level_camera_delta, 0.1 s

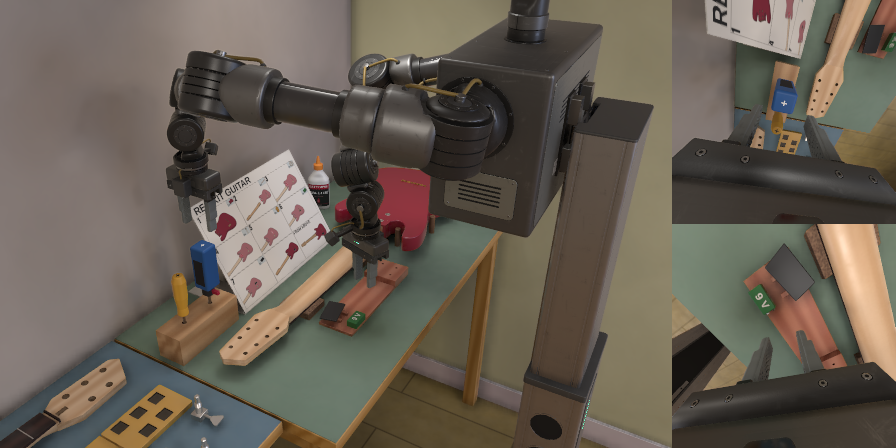R 57 851 1245, 0 100 0, -64 0 77, 35. L -299 664 1191, 0 100 0, 85 0 -53, 60. Base. Camera 951, -1 49 87, 100 1 0

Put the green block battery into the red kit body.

R486517465499475501500 L500500500 B500500500
